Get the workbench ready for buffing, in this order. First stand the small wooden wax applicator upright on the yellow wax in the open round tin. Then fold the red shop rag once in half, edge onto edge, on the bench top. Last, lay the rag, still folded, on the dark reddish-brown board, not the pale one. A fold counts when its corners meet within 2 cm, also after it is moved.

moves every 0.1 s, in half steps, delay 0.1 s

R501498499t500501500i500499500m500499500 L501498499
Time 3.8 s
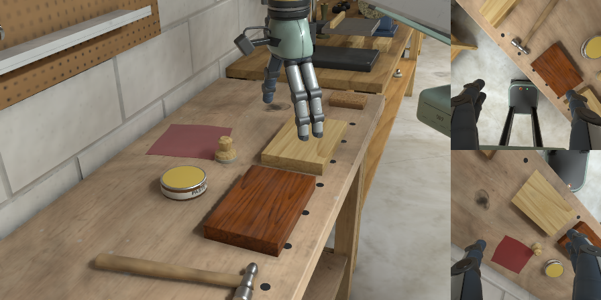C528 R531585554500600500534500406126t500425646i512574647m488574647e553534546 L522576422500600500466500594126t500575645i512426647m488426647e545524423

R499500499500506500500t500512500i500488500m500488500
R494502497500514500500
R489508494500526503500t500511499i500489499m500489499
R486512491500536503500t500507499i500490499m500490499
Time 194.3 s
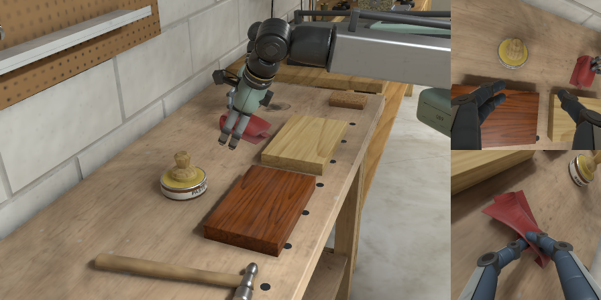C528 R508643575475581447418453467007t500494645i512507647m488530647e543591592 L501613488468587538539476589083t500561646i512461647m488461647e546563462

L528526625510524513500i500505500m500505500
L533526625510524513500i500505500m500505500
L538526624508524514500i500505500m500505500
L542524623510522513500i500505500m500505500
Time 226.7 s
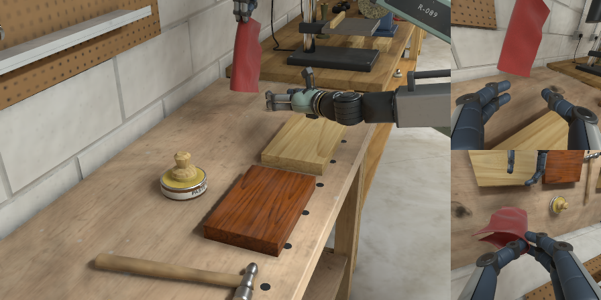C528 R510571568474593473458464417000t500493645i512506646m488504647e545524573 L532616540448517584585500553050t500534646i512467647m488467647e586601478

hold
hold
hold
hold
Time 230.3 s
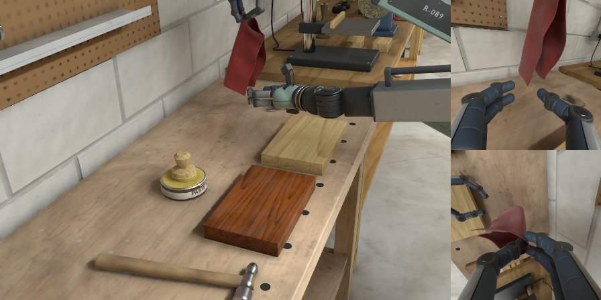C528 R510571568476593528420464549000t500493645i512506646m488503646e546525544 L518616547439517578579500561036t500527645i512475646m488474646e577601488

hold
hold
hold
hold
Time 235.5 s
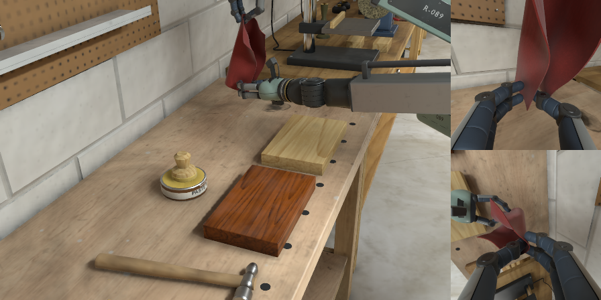C528 R510571568476593528420464549000t500493645i512506646m488503646e546525544 L509618563434517573575500567004t500512646i512490647m488490647e570602505

Lt500495500i500506500m500506500
Lt500495500i500506499m500506499
Lt500494500i500507499m500507499
Lt500497499i500504499m500504499
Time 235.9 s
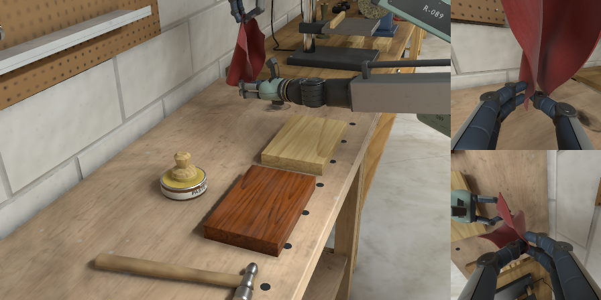C528 R510571568476593528420464549000t500493645i512506646m488503646e546525544 L509617563434517573575500567000t500509647i512494648m488494648e570602505

Lt500493497i500507497m500507497
Lt500488494i500510495m500511495
Lt500485493i500512494m500513494
hold
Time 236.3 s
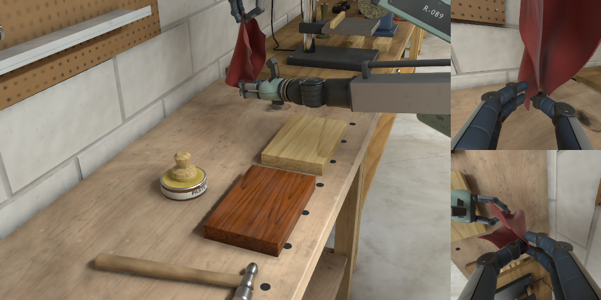C528 R510571568476593528420464549000t500493645i512506646m488503646e546525544 L509617563434517573575500567000t500509646i512496647m488496647e570602505

hold
hold
R500498503500494503500 L499498493493500501500
R500500508500488506500 L497498489487502504500
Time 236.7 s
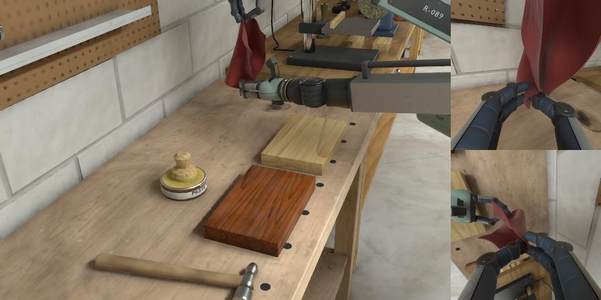C528 R510571568476593528420464548000t500493645i512506646m488503646e546525544 L509618563434518573575501567000t500508646i512497647m488496647e570602505

R500504514498482510500 L493496484480502505500
R500506517497478511500 L492496483479504507500
R499508520495474513500 L492494480476504506500
R498508521495472513500 L492494480473506506500i500510496
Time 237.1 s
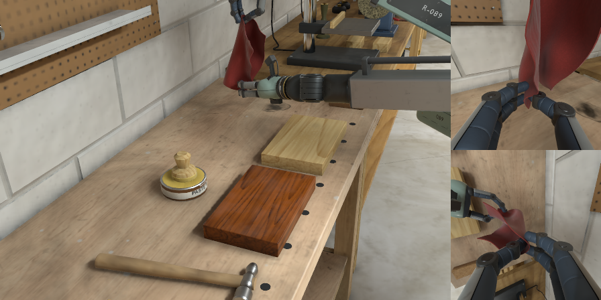C528 R509572571467591523417460539000t500493645i512506646m488503646e550527549 L508617561435525572576511564000t500508646i512497647m488496647e569599503

R498510524495472515500 L492492480472506508500
R496512525495470515500 L491492479469506508500
R496514525497468517500 L491490479467504509500
R496516525497466517500 L489488477466504510500
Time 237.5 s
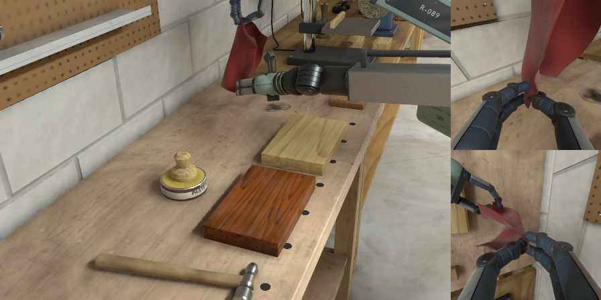C528 R508574576455589513415454525000t500493645i512506646m488503646e556531557 L507617557436534569577526558000t500507646i512498647m488496647e567593502

R496518525495464518500 L491488479464506509500
R498520527495464518500 L489486477463506510500
R495520527495462518500 L488484478463506510500
R495522527495462518500 L488484478463506510500
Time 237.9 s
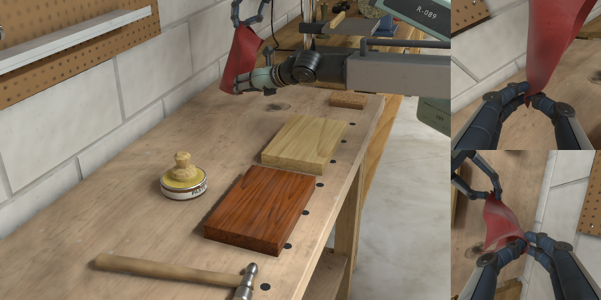C528 R507578580445583500417445508000t500493645i512506646m488503646e561536568 L505615554436545562577543548000t500507646i512498647m488496647e565586502

R494524525494462520500 L489482480462506509500
R494526525494462520500 L489482480460506510500
R495526524494462520500 L489480483460506510500
R494528522495462518500 L491480484461506512500
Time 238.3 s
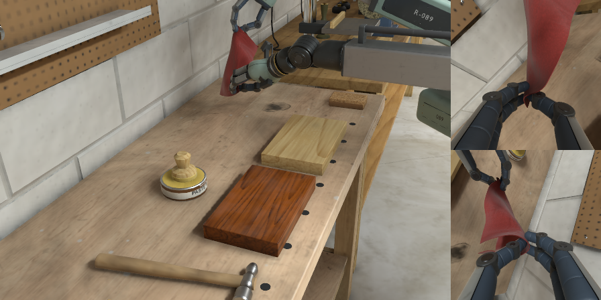C528 R506583585437576483424436491000t500493645i512506646m488503647e563544580 L503612550435555553575557533000t500507646i512498647m488496647e564579505

R492528521495462518500 L492480486463506510500
R491530520495462518500 L490478487463506510500
R492530518494462517500 L490478487464506509500
R494528517494464517500 L490478490464506509500
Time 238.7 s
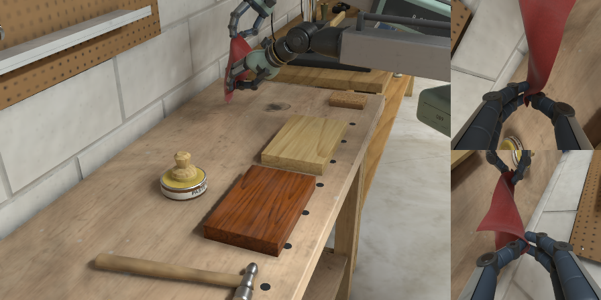C528 R504588588435568466435427477000t500493645i512506646m488504647e562552592 L501609548433561542572567516000t500506646i512497647m488497647e563573508

R493528513495466515500 L492478491467506509500
R493528513495468515500 L493480493467506509500
R491526511495470515500 L494480494469506508500
R493526510497470514500 L493480496472504508500
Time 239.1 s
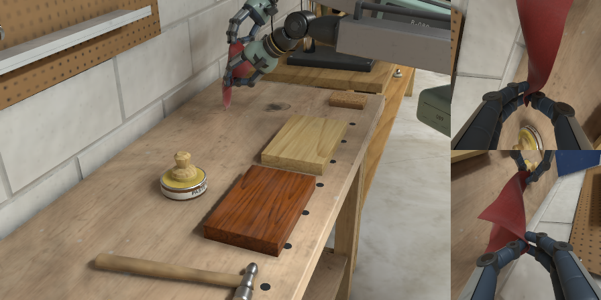C528 R503593590437561451448421468000t500493645i512506646m488504647e559560602 L499606547431565532569573499000t500506646i512497647m488497647e562568513

R493524507497472514500 L494482497473504506500
R494522506497474511500 L494484497474504508500
R493518504497478511500 L496486498476504506500
R494516503497482508500 L496486498480504505500
